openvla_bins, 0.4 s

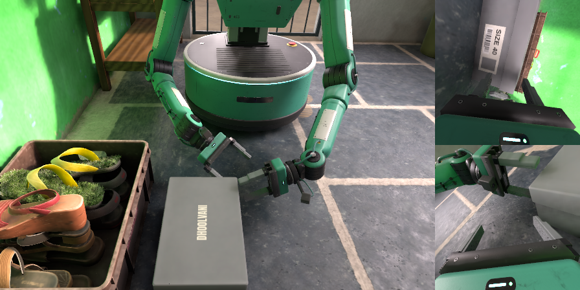R 63 78 923, 76 65 -4, -60 68 -42, 110. L 81 129 824, -94 34 -2, -25 -72 -64, 66. Camera 709, 2 -79 -61

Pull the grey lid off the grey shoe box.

128 130 129 128 128 128 255 128 130 129 128 128 128 153
